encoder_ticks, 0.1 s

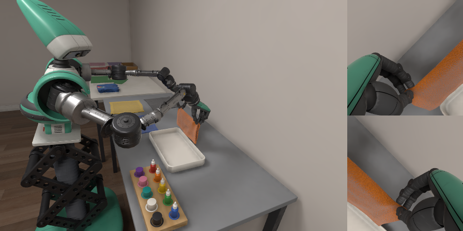R joints 74 53 -56 88 64 -71 20, 620 -280 1000, -1 0 -100, 99 17 -1, 1, tips 17 42 122, 24 59 125, 7 58 125, -10 43 56, -22 42 51. L joints 91 9 -78 68 55 -71 46, 628 -66 1000, 0 0 -100, -97 25 0, 0, tips 17 -44 122, 25 -59 125, 6 -57 124, -10 -43 56, -22 -42 51. Torso joints 255. Base. Camera 116 -1014 1446, 40 81 -43, 90 -42 5
2894,2654,1414,3050,2776,1242,2271,1,17,42,122,24,59,125,7,58,125,-10,43,56,-22,42,51,3087,2149,1155,2827,2677,1237,2575,0,17,-44,122,25,-59,125,6,-57,124,-10,-43,56,-22,-42,51,255,0,0,2048

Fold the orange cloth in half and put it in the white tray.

2887,2706,1412,3054,2819,1261,2228,0,19,64,112,21,47,120,6,46,119,-10,42,56,-21,42,51,3087,2096,1148,2803,2658,1227,2612,0,18,-63,112,22,-47,120,6,-46,119,-10,-42,56,-21,-41,52,255,0,0,2048
